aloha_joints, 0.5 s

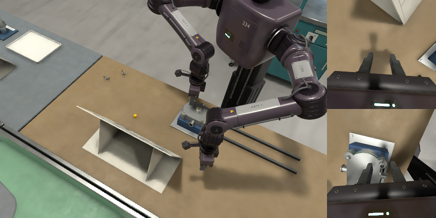R joints 101 8 -110 112 -69 3 59, 343 19 119, 0 0 -100, -72 -69 0, 43. L joints 105 48 -127 92 -64 9 -84, 505 299 91, -1 0 -100, -60 -80 1, 40. Torso joints 855. Base. Camera 971 598 1088, -38 -49 -78, -82 56 5
[1.824, 0.832, -2.211, 1.605, -1.114, 0.157, -1.458, 0.37, 1.756, 0.143, -1.918, 1.954, -1.208, 0.046, 1.021, 0.39, 0.855, 0.000, 0.000, 0.000]

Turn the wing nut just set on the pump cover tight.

[1.825, 0.832, -2.211, 1.606, -1.115, 0.157, -1.457, 0.37, 1.786, 0.261, -1.935, 2.047, -1.206, 0.041, 0.919, 0.39, 0.855, 0.000, 0.000, 0.000]
